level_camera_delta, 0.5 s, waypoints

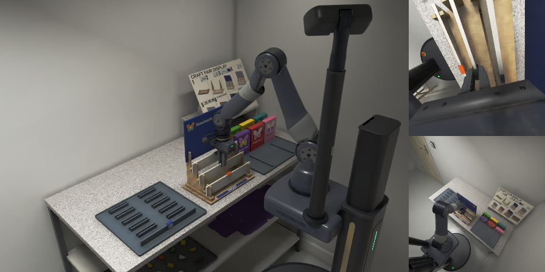R 60 900 1453, 0 100 0, -69 0 72, 12. Base. Camera 1821, -1 46 89, 100 2 0

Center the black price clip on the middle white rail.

R500505500500500500488 B500500500
